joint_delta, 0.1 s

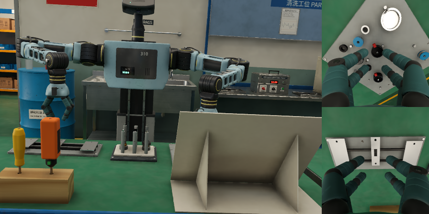R joints 109 76 -114 124 91 -83 -43, 389 -293 126, 0 0 -100, 0 100 0, 39, tips 18 -28 131, 19 27 131, -19 27 131, -19 -27 131. L joints 79 60 -89 100 -96 83 -96, 478 289 74, -1 -1 -100, -71 -70 1, 25, tips 18 21 131, 19 -21 131, -19 -21 131, -19 20 131. Torso joints 737. Base. Camera 1563 62 415, -98 4 -19, 4 100 5

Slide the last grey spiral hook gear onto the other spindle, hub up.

R497499498500497503500501t500500500i500501500m500501500r500500500 L475526495429496462511501i500501500m500500500r500500500 T502 B500500500
